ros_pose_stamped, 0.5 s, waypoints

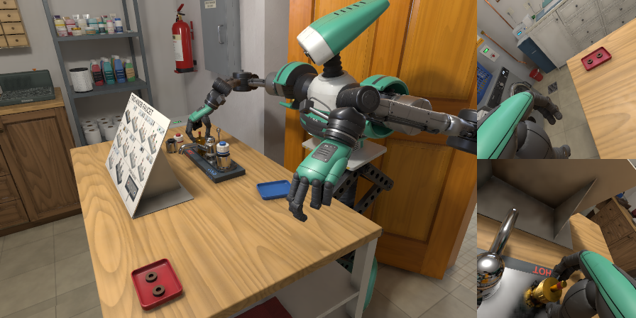R 483 -282 71, 0 1 -100, 94 -34 0, 31, tips 11 24 124, 24 72 125, 7 68 125, -10 42 56, -22 41 51. L 545 428 171, 0 0 -100, -98 -21 0, 40, tips 14 -19 124, 24 -74 125, 7 -74 125, -10 -40 66, -21 -39 59. Base. Camera 904 801 519, -43 -79 -43, -87 49 -3
right_pose: {position: {x: 0.4831, y: -0.2823, z: 0.0714}, orientation: {x: -0.818, y: -0.576, z: -0.004, w: 0.004}}
right_gripper: {position: 0.0311}
right_thumb: {thumb_x: 0.0107, thumb_y: 0.0238, thumb_z: 0.1241}
right_index: {index_x: 0.0240, index_y: 0.0717, index_z: 0.1253}
right_middle: {middle_x: 0.0066, middle_y: 0.0681, middle_z: 0.1247}
right_ring: {ring_x: -0.0101, ring_y: 0.0419, ring_z: 0.0561}
right_little: {little_x: -0.0217, little_y: 0.0415, little_z: 0.0509}
left_pose: {position: {x: 0.5448, y: 0.4278, z: 0.1711}, orientation: {x: 0.778, y: -0.629, z: 0.002, w: 0.000}}
left_gripper: {position: 0.0402}
left_thumb: {thumb_x: 0.0145, thumb_y: -0.0192, thumb_z: 0.1243}
left_index: {index_x: 0.0236, index_y: -0.0744, index_z: 0.1250}
left_middle: {middle_x: 0.0067, middle_y: -0.0744, middle_z: 0.1255}
left_ring: {ring_x: -0.0103, ring_y: -0.0405, ring_z: 0.0661}
left_little: {little_x: -0.0211, little_y: -0.0395, little_z: 0.0594}
base: {forward: 0.0000, left: 0.0000, turn_left: 0.000}

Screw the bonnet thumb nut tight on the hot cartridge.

right_pose: {position: {x: 0.4841, y: -0.2798, z: 0.0901}, orientation: {x: -0.818, y: -0.575, z: -0.005, w: 0.004}}
right_gripper: {position: 0.0478}
right_thumb: {thumb_x: 0.0133, thumb_y: 0.0131, thumb_z: 0.1242}
right_index: {index_x: 0.0244, index_y: 0.0819, index_z: 0.1253}
right_middle: {middle_x: 0.0063, middle_y: 0.0805, middle_z: 0.1249}
right_ring: {ring_x: -0.0101, ring_y: 0.0406, ring_z: 0.0593}
right_little: {little_x: -0.0216, little_y: 0.0404, little_z: 0.0535}
left_pose: {position: {x: 0.5449, y: 0.4284, z: 0.1709}, orientation: {x: 0.777, y: -0.629, z: 0.002, w: 0.000}}
left_thumb: {thumb_x: 0.0146, thumb_y: -0.0190, thumb_z: 0.1244}
left_index: {index_x: 0.0235, index_y: -0.0745, index_z: 0.1250}
left_middle: {middle_x: 0.0067, middle_y: -0.0744, middle_z: 0.1254}
left_ring: {ring_x: -0.0104, ring_y: -0.0407, ring_z: 0.0653}
left_little: {little_x: -0.0215, little_y: -0.0396, little_z: 0.0589}
base: {forward: -0.0001, left: -0.0002, turn_left: -0.001}
